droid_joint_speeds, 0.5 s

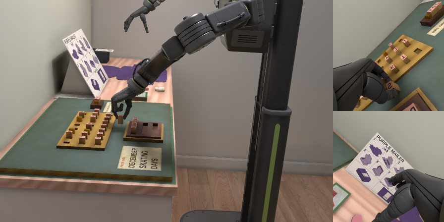R joints -15 133 -7 121 78 -22 59, 476 -352 1100, 0 0 -100, 100 0 0, 81, tips 13 -10 103, 18 89 104, 3 90 105, -11 90 102, -24 88 86. L joints 76 55 -116 111 21 -50 91, 489 218 863, 1 -1 -100, -100 3 -1, 6, tips 13 -26 104, 13 -51 105, 6 -37 58, -8 -34 52, -17 -33 47. Torso joints 798. Base. Camera 359 1654 1343, -2 -95 -30, -100 0 6

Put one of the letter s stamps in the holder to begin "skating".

[0.00, 0.00, 0.00, 0.00, 0.00, 0.00, 0.00, 0.00, 0.000, 0.000, 0.000, 0.000, 0.000, 0.000, 0.000, 0.000, 0.000, 0.000, 0.000, 0.000, 0.000, 0.000, 0.000, -0.03, 0.25, -0.06, 0.61, -0.24, -0.40, 0.20, 1.00, 0.000, 0.000, 0.000, 0.000, 0.000, 0.000, 0.000, 0.000, -0.006, 0.000, 0.000, -0.004, -0.001, 0.001, -0.004, 0.001, 0.000, 0.000, 0.000]
